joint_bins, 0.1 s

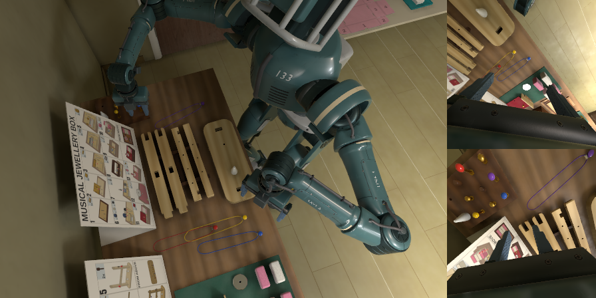R joints 85 52 -88 97 87 -88 -13, 481 -260 142, 0 1 -100, -85 53 1, 45. L joints 69 71 -50 135 91 -108 81, 335 282 244, 13 5 -99, -35 94 0, 110. Torso joints 364. Base. Camera 547 435 1097, -23 -38 -90, -84 54 -2

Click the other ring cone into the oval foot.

138 129 118 113 136 131 108 104 131 127 130 127 132 125 129 255 123 128 128 128
